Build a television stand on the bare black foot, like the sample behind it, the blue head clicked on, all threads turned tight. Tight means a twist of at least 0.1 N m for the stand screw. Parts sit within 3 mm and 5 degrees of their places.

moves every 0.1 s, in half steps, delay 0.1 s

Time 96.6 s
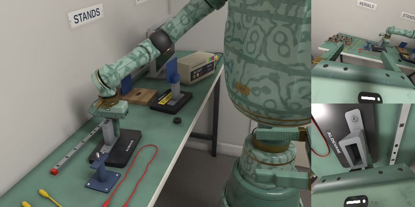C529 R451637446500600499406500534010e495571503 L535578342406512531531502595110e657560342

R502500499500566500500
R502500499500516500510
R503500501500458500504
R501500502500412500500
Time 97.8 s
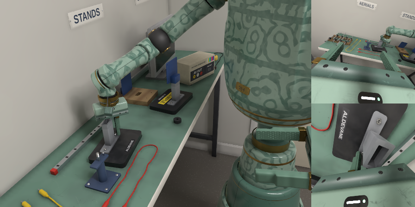C529 R451637446501600500408501462014e494570503 L535578342406512531531502595110e657560342

R503500501500610500500
R503500501500614500500
R502500499500614500500
R502500499500604500500
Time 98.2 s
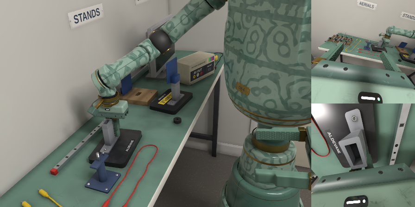C529 R451637446501600499406501534010e495571503 L535578342406512531531502595110e657560342

R502500499500568500500
R502500499500518500510
R501500502500458500504
R501500502500410500500
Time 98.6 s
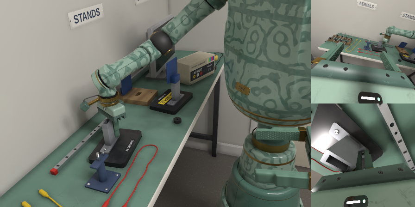C529 R451637446500600499433501574011e496572502 L535578342406512531531502595110e657560342

R498498501500390500500
R497498499500386500500
R498500501500386500500
R498500501500394500500
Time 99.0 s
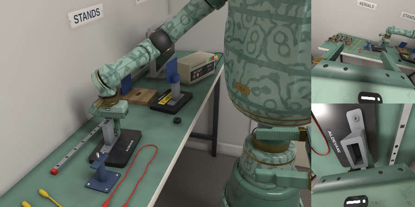C529 R451637446501600500401501511014e495570503 L535578342406512531531502595110e657560342

R498500501500434500500
R500500500498476501500
hold
hold
